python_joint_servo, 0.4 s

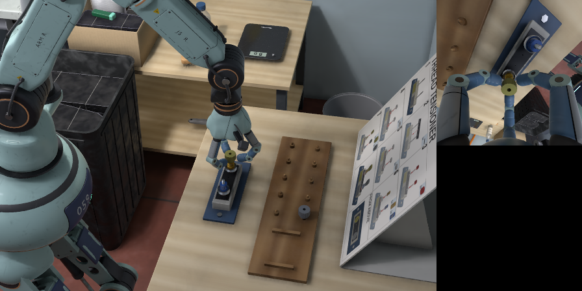R joints -10 19 115 -2 39 -171, 420 76 67, 0 0 -100, -100 -5 0, 28, tips 0 -23 132, 19 11 132, -19 11 132. Torso joints 292. Base. Camera 718 -1069 1182, -20 71 -67, 97 24 -4
arm.servo_j([-0.178, 0.340, 2.003, -0.037, 0.681, -2.984])
arm.gripper.move(0.028)
arm.move_thumb(0.000, -0.023, 0.132)
arm.move_index(0.019, 0.011, 0.132)
arm.move_middle(-0.019, 0.011, 0.132)
torso.move(0.292)
base.move(0.000, 0.000, 0.000)

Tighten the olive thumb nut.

arm.servo_j([-0.178, 0.340, 2.003, -0.038, 0.682, -2.793])
arm.gripper.move(0.018)
arm.move_thumb(0.000, -0.020, 0.132)
arm.move_index(0.013, 0.007, 0.132)
arm.move_middle(-0.013, 0.007, 0.132)
